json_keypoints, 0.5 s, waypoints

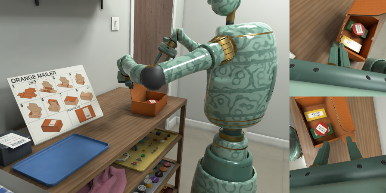R 479 -122 253, 37 42 -83, 92 -6 38, 40. L 523 153 171, 24 -68 -69, -93 -37 3, 2. Base. Camera -104 1320 535, 40 -86 -30, -90 -43 3
{"right": {"points": [434.7, -171.6, 352.3, 451.4, -119.9, 241.1, 507.0, -123.4, 264.2]}, "left": {"points": [493.7, 234.7, 253.6, 512.5, 148.7, 171.3, 533.3, 156.9, 170.5]}, "base": [0.0, 0.0, 0.000]}

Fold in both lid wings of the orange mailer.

{"right": {"points": [533.9, -262.2, 292.3, 503.5, -177.0, 207.8, 563.8, -175.8, 208.9]}, "left": {"points": [493.7, 235.4, 253.1, 512.5, 148.8, 171.4, 533.9, 157.3, 170.6]}, "base": [0.0, 0.2, 0.000]}
